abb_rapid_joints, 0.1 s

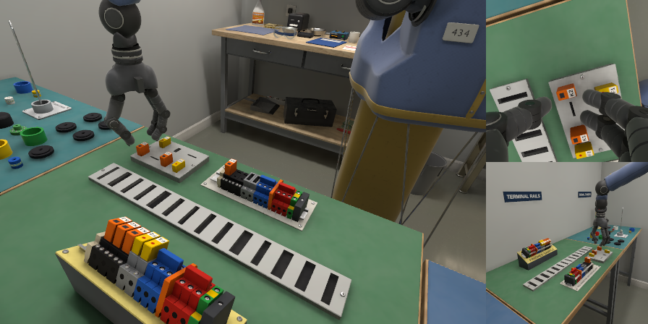R joints 11 115 -36 109 -59 16 -39, 443 -793 80, 0 0 -100, -79 61 0, 39, tips 0 -32 177, 15 30 178, -15 29 178. Torso joints 629. Camera 983 -429 418, -81 -15 -56, -22 98 5
MoveAbsJ [11.0,115.5,-36.4,109.3,-59.1,15.6,-39.2], vmax, fine, tool0;
g_MoveTo 38.6;
Set_thumb [0.0,-31.7,177.0];
Set_index [15.2,29.7,178.4];
Set_middle [-15.2,29.1,178.3];
Set_torso [629.4];

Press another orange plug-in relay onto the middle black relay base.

MoveAbsJ [10.6,114.6,-36.7,109.2,-58.6,14.6,-39.1], vmax, fine, tool0;
g_MoveTo 38.5;
Set_thumb [0.0,-31.8,176.8];
Set_index [15.2,29.8,178.4];
Set_middle [-15.2,29.2,178.2];
